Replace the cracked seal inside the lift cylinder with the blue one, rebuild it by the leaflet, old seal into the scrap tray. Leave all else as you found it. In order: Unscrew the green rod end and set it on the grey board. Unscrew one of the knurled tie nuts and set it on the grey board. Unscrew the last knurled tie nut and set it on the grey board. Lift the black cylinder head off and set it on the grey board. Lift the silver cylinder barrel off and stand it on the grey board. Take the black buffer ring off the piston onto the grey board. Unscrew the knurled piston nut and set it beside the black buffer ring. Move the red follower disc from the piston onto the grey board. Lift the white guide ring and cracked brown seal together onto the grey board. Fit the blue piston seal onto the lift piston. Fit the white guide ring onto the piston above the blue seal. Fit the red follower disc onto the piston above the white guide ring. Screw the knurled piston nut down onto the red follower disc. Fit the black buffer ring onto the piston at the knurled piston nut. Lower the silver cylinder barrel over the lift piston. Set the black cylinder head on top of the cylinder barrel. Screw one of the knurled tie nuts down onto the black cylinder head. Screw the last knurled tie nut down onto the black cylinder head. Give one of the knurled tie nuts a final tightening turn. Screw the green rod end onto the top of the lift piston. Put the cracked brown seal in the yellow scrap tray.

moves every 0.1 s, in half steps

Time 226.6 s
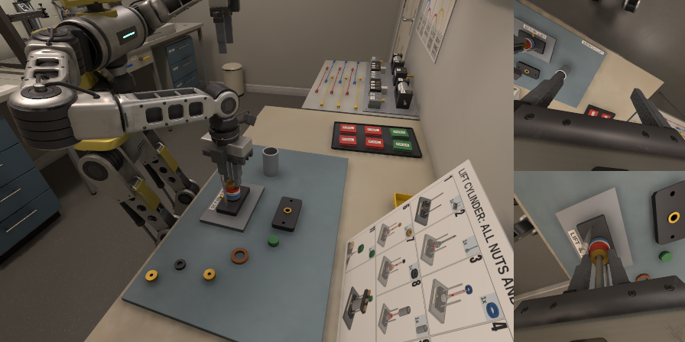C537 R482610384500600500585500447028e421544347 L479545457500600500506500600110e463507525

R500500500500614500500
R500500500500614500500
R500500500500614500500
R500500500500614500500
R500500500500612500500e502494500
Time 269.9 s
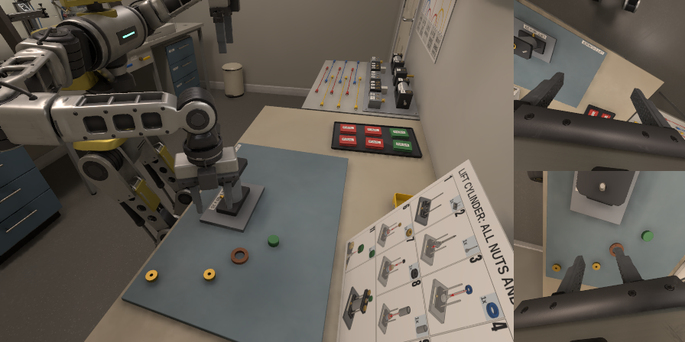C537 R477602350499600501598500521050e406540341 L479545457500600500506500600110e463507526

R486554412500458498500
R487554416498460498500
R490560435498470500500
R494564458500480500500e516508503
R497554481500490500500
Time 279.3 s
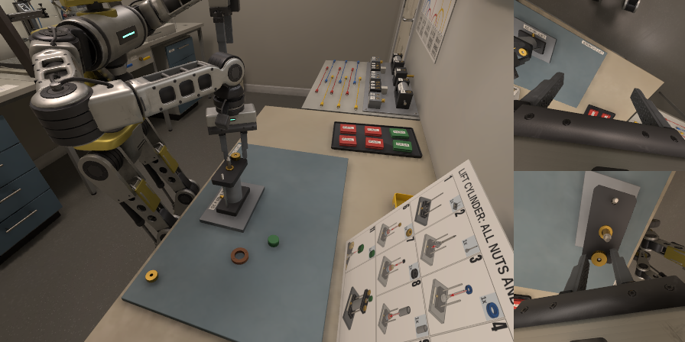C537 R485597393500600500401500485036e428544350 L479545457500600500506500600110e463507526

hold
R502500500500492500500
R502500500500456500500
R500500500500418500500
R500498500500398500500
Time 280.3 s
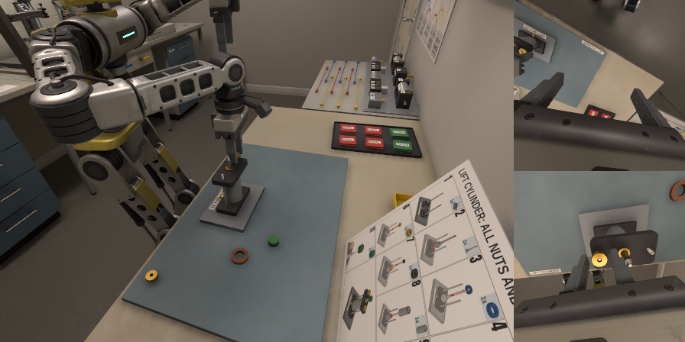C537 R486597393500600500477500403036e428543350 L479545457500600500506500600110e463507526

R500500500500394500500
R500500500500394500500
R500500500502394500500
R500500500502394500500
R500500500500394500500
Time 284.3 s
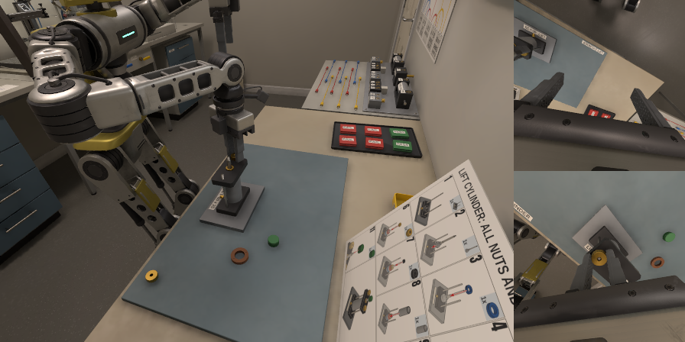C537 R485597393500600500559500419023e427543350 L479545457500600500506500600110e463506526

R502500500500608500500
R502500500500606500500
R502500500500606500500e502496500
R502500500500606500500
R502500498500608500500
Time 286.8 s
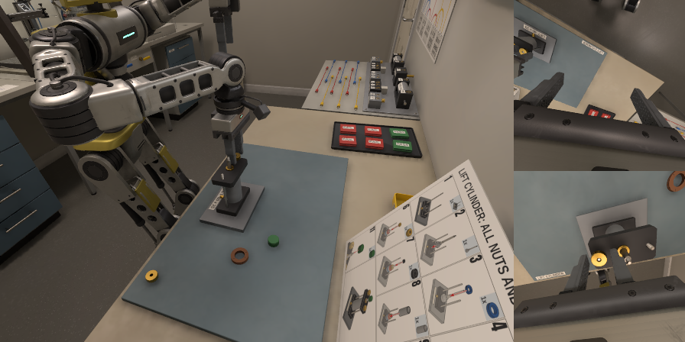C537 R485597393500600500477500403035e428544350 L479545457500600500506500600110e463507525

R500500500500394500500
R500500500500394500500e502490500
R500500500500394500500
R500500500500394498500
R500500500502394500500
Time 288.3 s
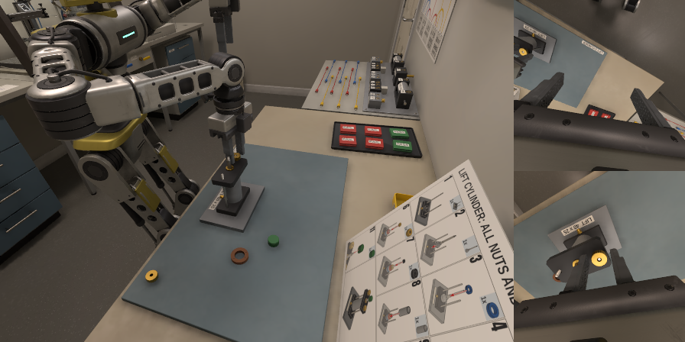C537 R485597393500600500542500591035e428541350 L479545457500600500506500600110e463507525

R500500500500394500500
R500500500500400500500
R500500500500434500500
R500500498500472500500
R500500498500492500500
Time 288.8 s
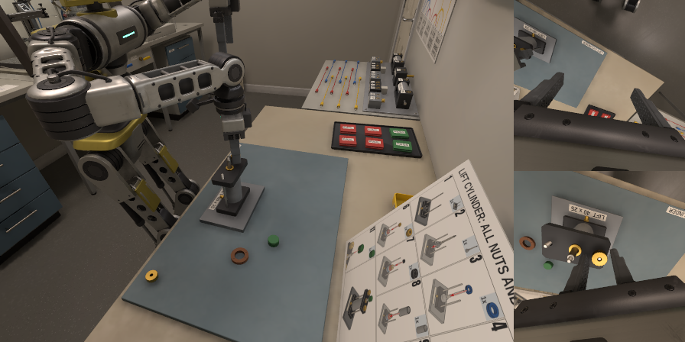C537 R485597393500600500483500599035e428542350 L479545457500600500506500600110e463507525

R500500500
hold
R500500500500500500465
hold
hold
hold
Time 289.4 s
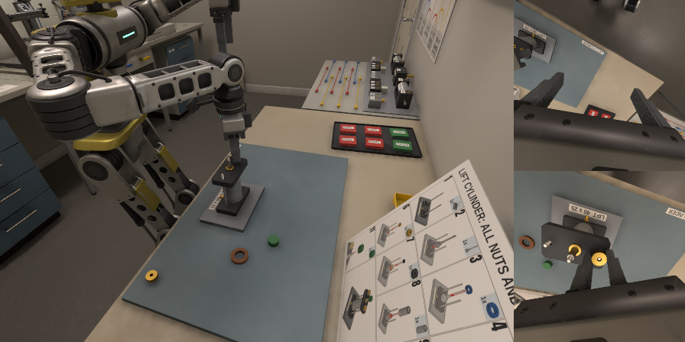C537 R485597393500600501483499598023e428542350 L479545457500600500506500600110e463507525

R500500500500508500500
R500500500500544500500
R500500500500584500500
R500500500500604502500
R500500500500606502500e502494500
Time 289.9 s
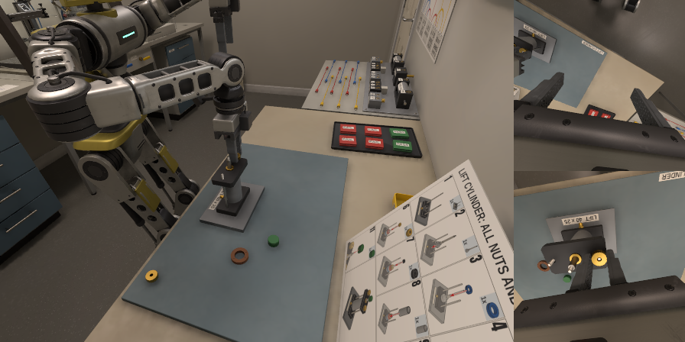C537 R485597393500600500533500594023e428542350 L479545457500600500506500600110e463507525

R500500500500606500500
R500500500500606500500
R500500500500608500500
R500500500500608500500
R500500500500606500500
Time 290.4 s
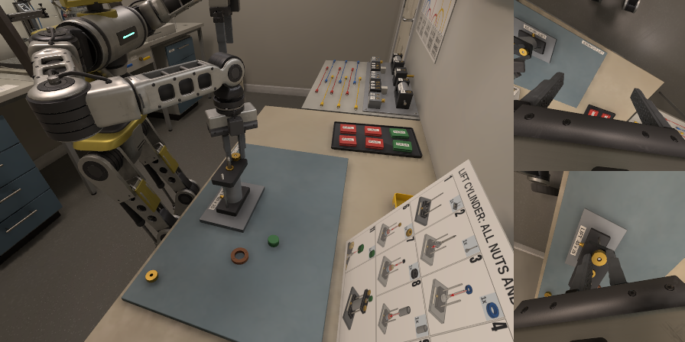C537 R485597393500600500597500524023e428542350 L479545457500600500506500600110e463507525

R500500500500606500500
R500500500500608500500
R500500500500608500500
R502500500500606502500
R502500500500606502500e502494500
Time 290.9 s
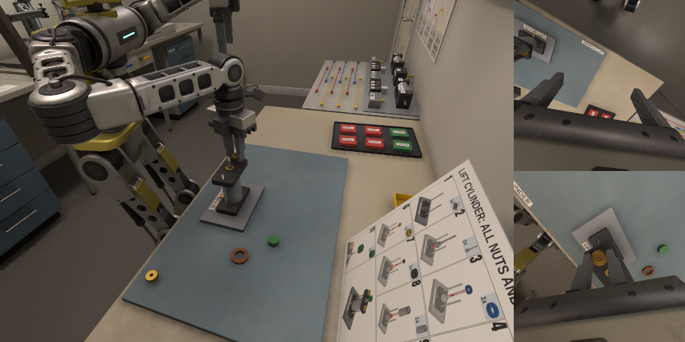C537 R485597393500600500574500433023e428543350 L479545457500600500506500600110e463507525

R502500500500606500500
R502500500500608500500
R502500500500608500500
R502500500500606498500
R502500500500606500500
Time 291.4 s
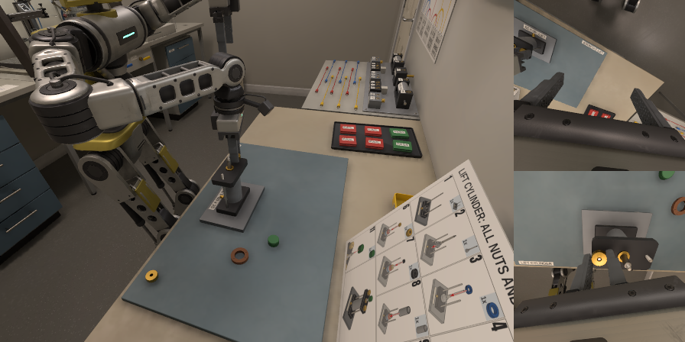C537 R485597393500600500485500401023e428543350 L479545457500600500506500600110e463507525

R502500498500608500500
R502500498500608500500
R502500498500606500500
R502500498498606500500e502494500
R502500498498600500500
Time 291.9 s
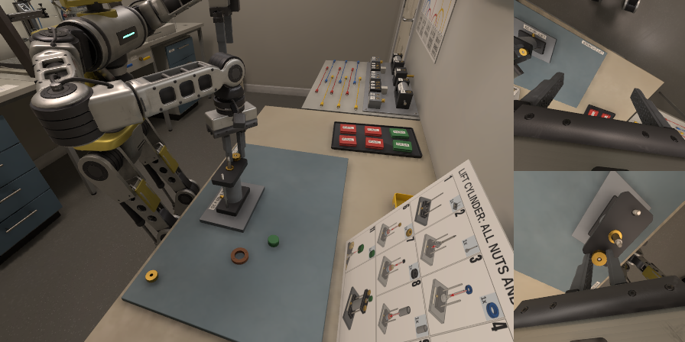C537 R485597393500600500409500458023e428544350 L479545457500600500506500600110e463507525

R500500498500564500500
R500500498500524500500
hold
hold
R500500498500500500512
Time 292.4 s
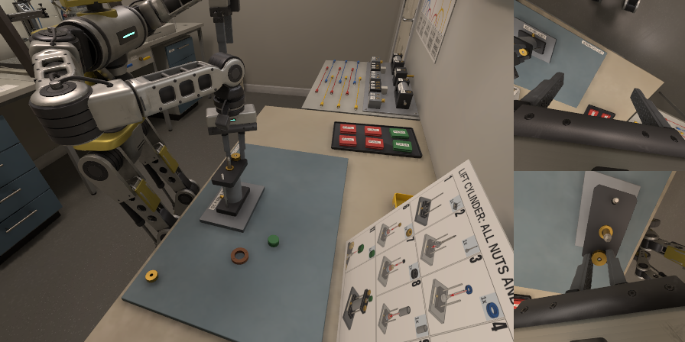C537 R485597393500600501401500486023e428544350 L479545457500600500506500600110e463507525

hold
hold
hold
R500500502500492500500
R500500500500456500500
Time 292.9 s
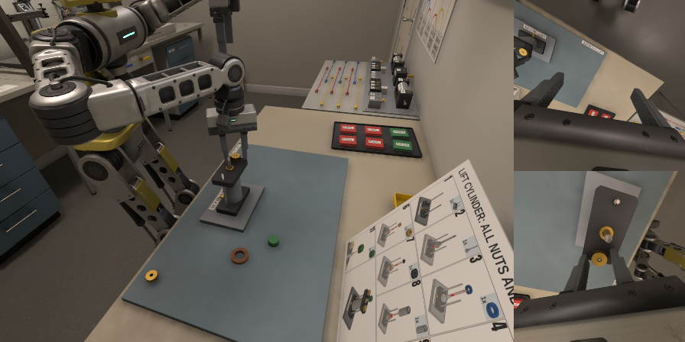C537 R485597393500600501402500480035e427544350 L479545457500600500506500600110e463507525

R500500500500416500500
R500500500500398500500
R500500500500394500500
R500500500500394500500
R500500500500394498500
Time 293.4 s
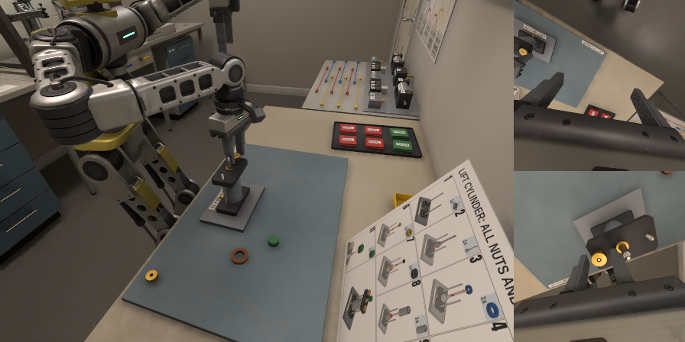C537 R485597393500600500458500409035e428544350 L479545457500600500506500600110e463507525

R500500500500394498500
R500500500500394500500
R500500500500394500500e502492500
R500500500500394500500
R500500500500394500500
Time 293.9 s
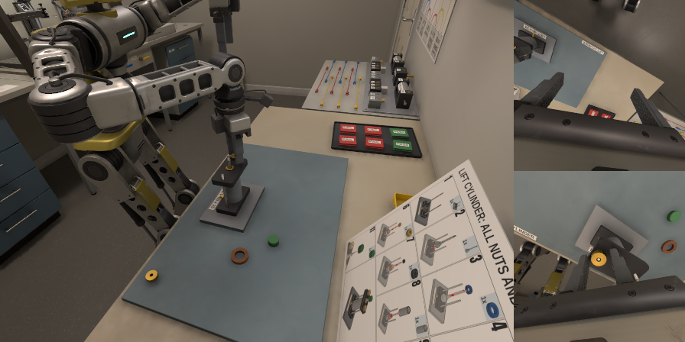C537 R485597393500600500552500415035e428543350 L479545457500600500506500600110e463507525

R500502500500394500500
R500500500500394500500
R500500500500394500500
R500500500500394500500
R500500500500394500500
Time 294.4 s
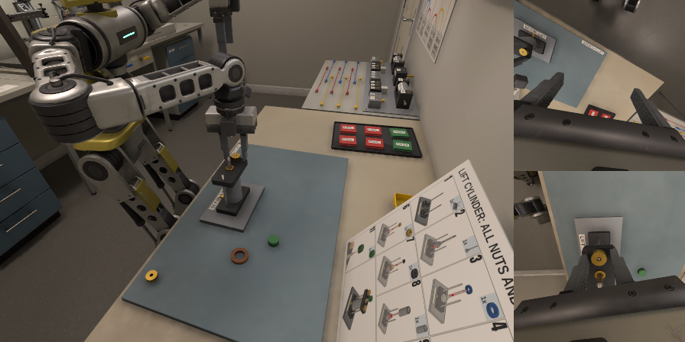C537 R485597393500600500599500486035e428543350 L479545457500600500506500600110e463507525

R500500500500394500500e498490498
R500500500500394500500
R500498500500394500500
R500500500500394500500
R500500500500394500500
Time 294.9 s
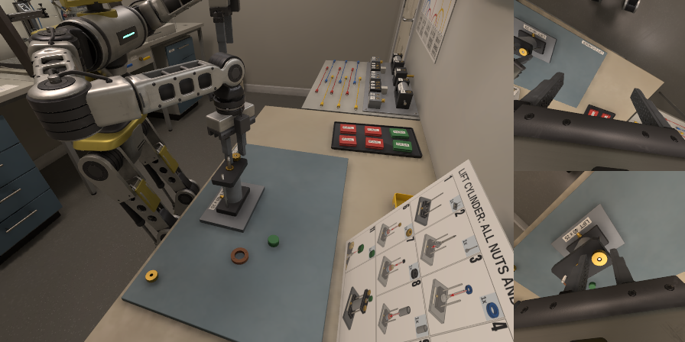C537 R485597393500600500559500581035e428542350 L479545457500600500506500600110e463507525

R500500500500394500500
R500500500500394500500
R500500500500400500500
R500500500500434500500
R500500500500472500500
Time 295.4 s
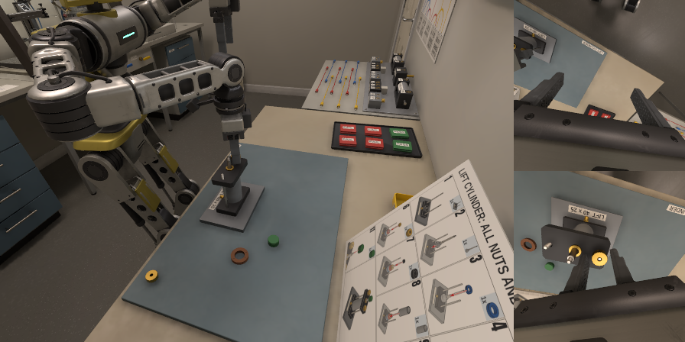C537 R485597393500600500486500599035e428542350 L479545457500600500506500600110e463507525

hold
hold
R500500500500500500465
hold
hold
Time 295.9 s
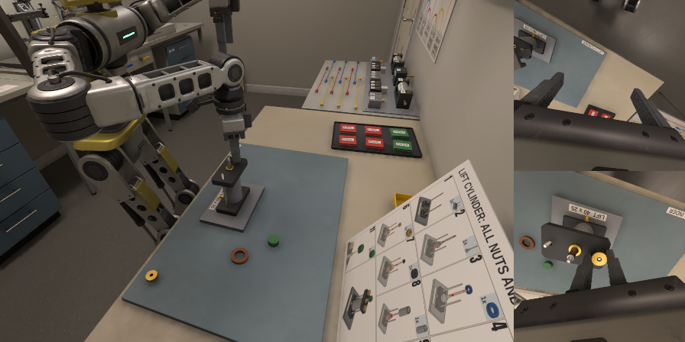C537 R485597393500600500483500599023e428542350 L479545457500600500506500600110e463507525

hold
R500500500500508500500
R500500500500544500500
R500500500500582500500e500498500
R500500500500602502500
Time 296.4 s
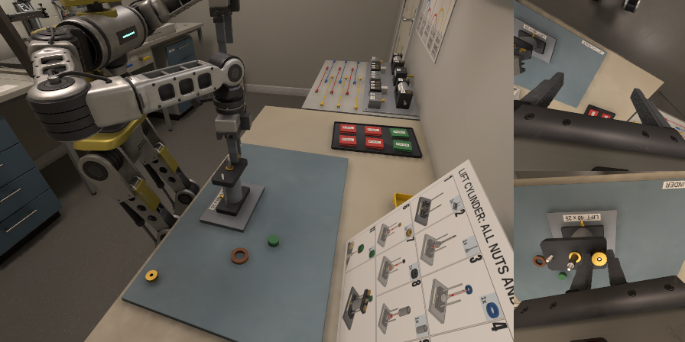C537 R485597393500600500524500597023e428542350 L479545457500600500506500600110e463507525

R500500500500606502500
R500500500500608500500
R500500500500608500500
R500500500500606500500e502494500
R500500500500606500500
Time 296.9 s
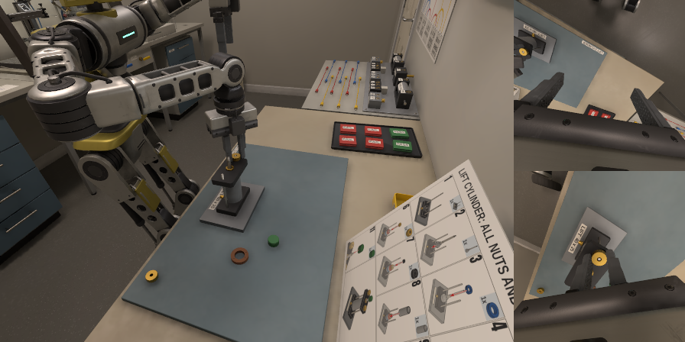C537 R485597393500600500594500534023e428542350 L479545457500600500506500600110e463507526

R500500500500606500500
R500500500500608500500
R500500500500608500500
R500500500500606500500
R500500500500606500500
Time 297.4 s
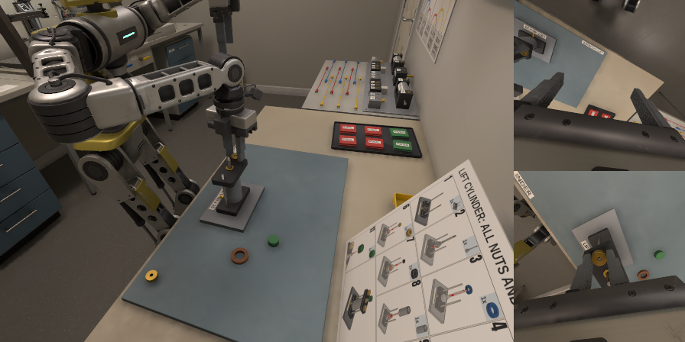C537 R485597393500600500580500440023e428543350 L479545457500600500506500600110e463507525

R502500500500608500500
R502500500500608500500
R502500500500606500500e500498500
R502500500500606500500
R502500500500606500500
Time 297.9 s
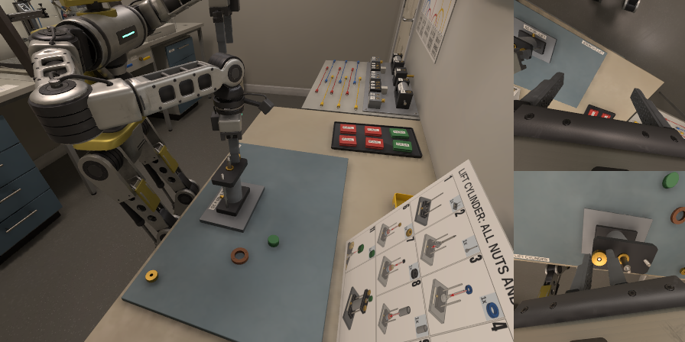C537 R485597393500600500504500400023e428543350 L479545457500600500506500600110e463506525

R502500498500608500500
R502500498500608500500
R502500498500606500500
R502500498500606500500e500500500
R502500498500608500500
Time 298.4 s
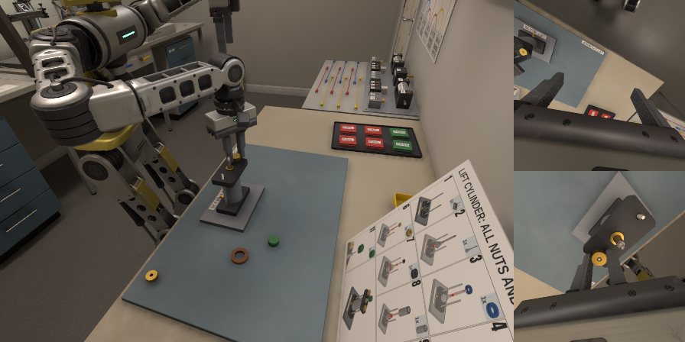C537 R485597393500600500419500441023e428544351 L479545457500600500506500600110e463506526

R500500498500600500500
R500500498500564500500
hold
R500500498500504500500
hold
R500500498500500500512
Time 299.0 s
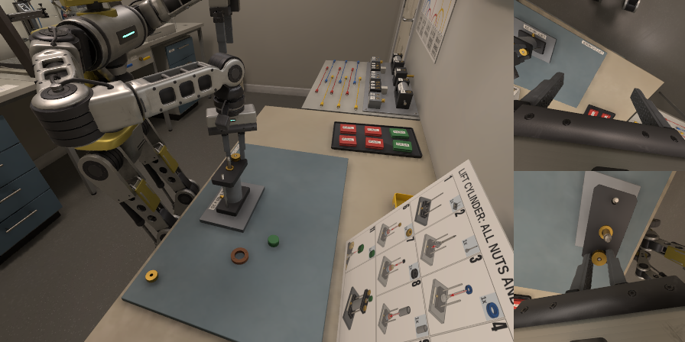C537 R485597393500600500401500486023e427545350 L479545457500600500506500600110e463506526

hold
hold
hold
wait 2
R500488500
R500470500
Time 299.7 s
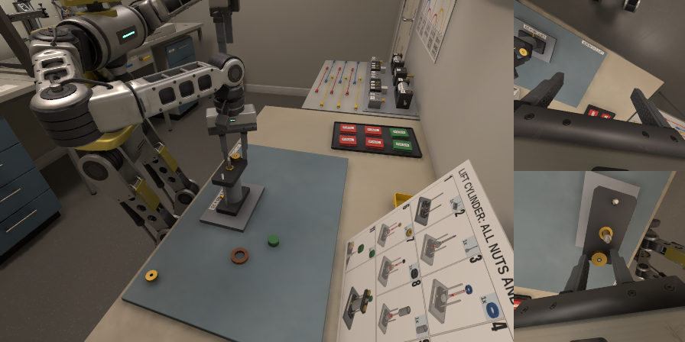C537 R485597393500600500401500486035e427544350 L479545457500600500506500600110e463506526

R500450500
R496438497500496500500
R486442479500480500500
R473454458500462502500
R459476435500444500500
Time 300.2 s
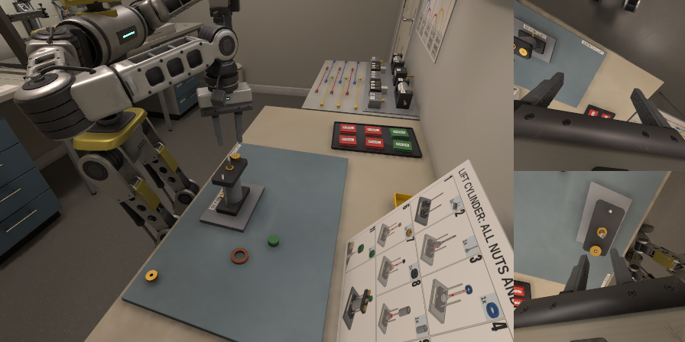C537 R483584390500600500403500476035e424540348 L479545457500600500506500600110e463506526

R450494421500430500503
R445504414500422500500
R444510416500420500500
R446520419500418500500
R446528419500418500500
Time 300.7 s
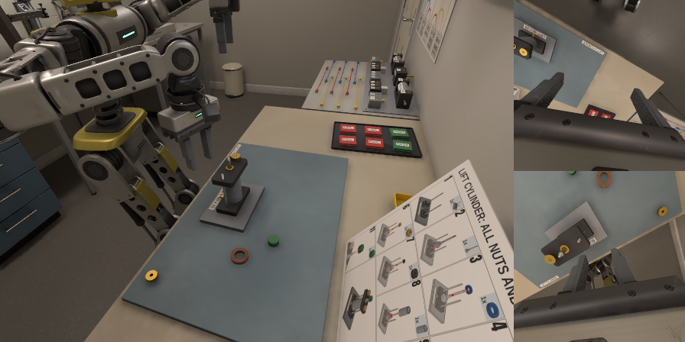C537 R468584367500600501445501417038e402538340 L479545457500600500506500600110e463506526

R448536421498418502500
R449544423498418500500
R452552428500418500500
R456558433500420500503
R457564435500420500500e457494500
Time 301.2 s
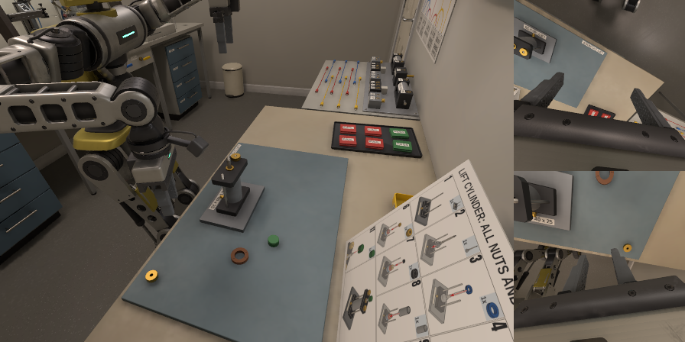C537 R455596347500600500516500401041e384534339 L479545457500600500506500600110e463506526

R457566435500420500500e463496501
R459566435500422500500e471496503
R460566440500426500500
R470568456500444500500
R481566472500466500500
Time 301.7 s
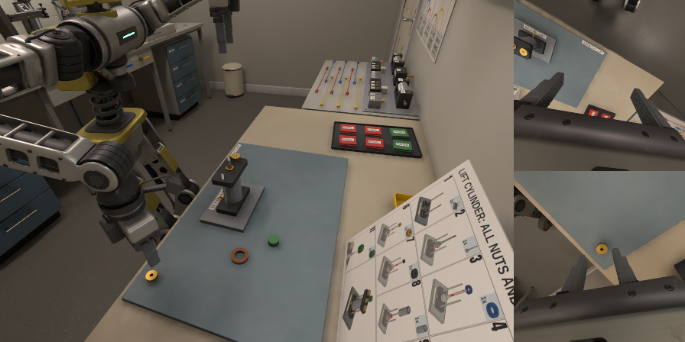C537 R444614332500600501573501432041e378533339 L479545457500600500506500600110e463507525

R492552488
R496534497498496500500
R500516500
hold
hold
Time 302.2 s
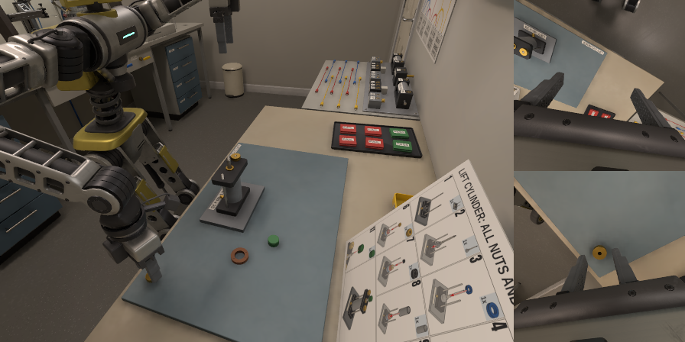C537 R443623330500600500578500437041e380534339 L479545457500600500506500600110e463507525

hold
R502510500
R502522500
R502526500
R500520500
R500512500
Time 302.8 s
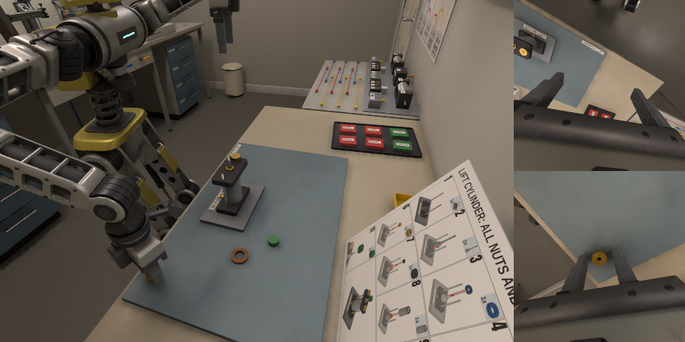C537 R443627330500600500578500437041e382535339 L479545457500600500506500600110e463507525

hold
hold
hold
R498500500
R498500500500500500490
hold
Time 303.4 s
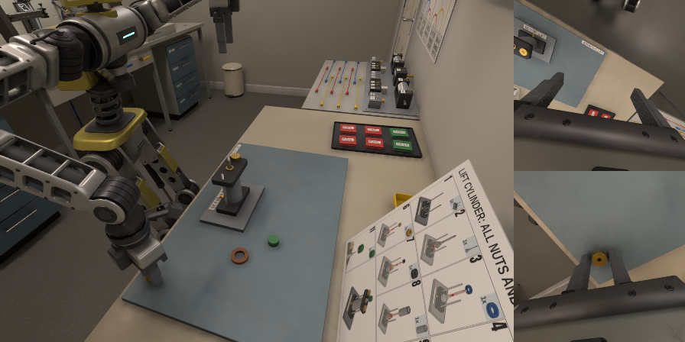C537 R443628330500600500578500437031e382535339 L479545457500600500506500600110e463507525

hold
hold
R500500500500500500469
hold
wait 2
R500498500
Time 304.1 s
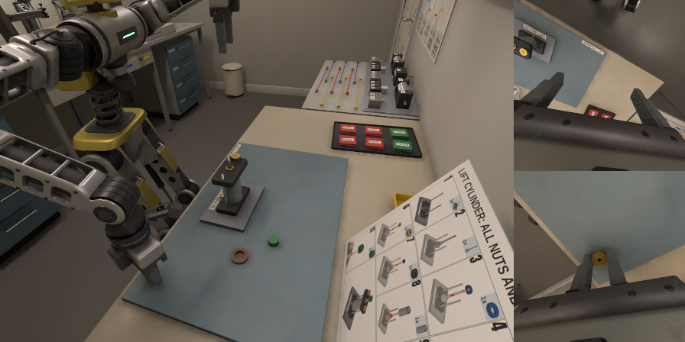C537 R443628330500600500578500437023e382535339 L479545457500600500506500600110e463507525

R500488500
R500476500
R502466502
R507460507500496500500
R515456519500474500500
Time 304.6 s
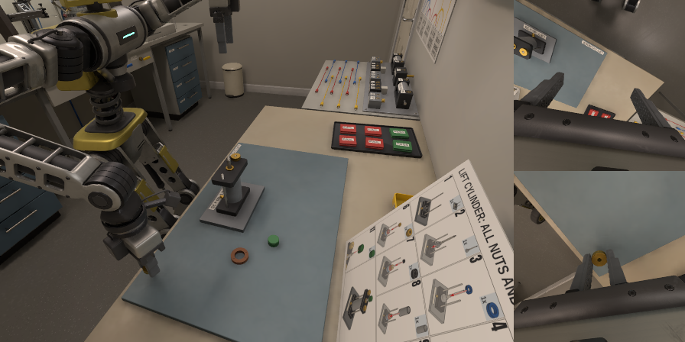C537 R444620331500600500580500440023e380534339 L479545457500600500506500600110e463507525

R525452531502448500500
R535450543502430500500
R543450553500418500500
R546450557500414500500
R546450559500414500500
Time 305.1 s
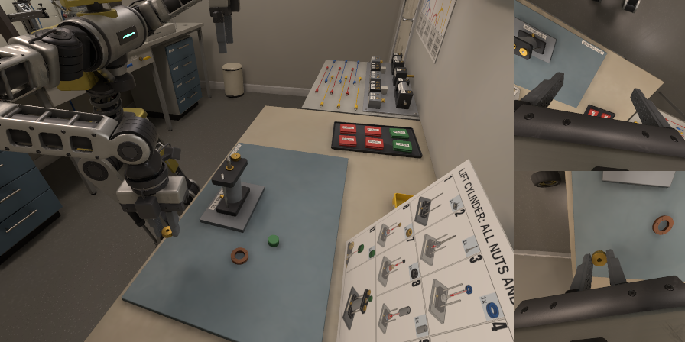C537 R454606344500600500600500505023e384535339 L479545457500600500506500600110e463507525

R546450559500414500500
R548448558500414500500
R546448557502414500500
R546450557502412500500e554504504
R546450557500412500500e560500507 Le500496502
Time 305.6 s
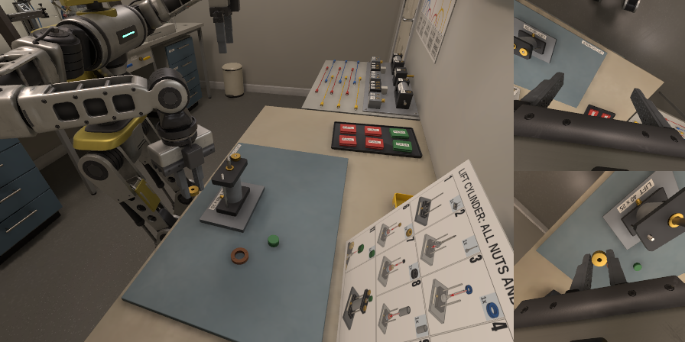C537 R467593359500600500565500576023e396538339 L479545457500600500506500600110e463506526

R546450557500414500500
R544452557500416500500
R543456555500420500500
R535480543500434500500
R525508531500452500500
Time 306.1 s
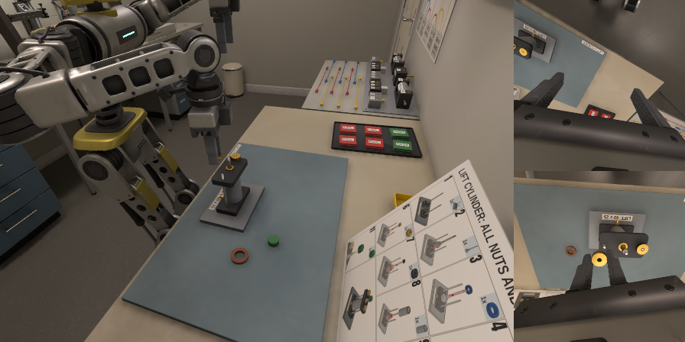C537 R478583373499600500501500600023e412538343 L479545457500600500506500600110e463506526

R513530517500476500500
R505538507500492498500
R500534500
R498528498
R500516500
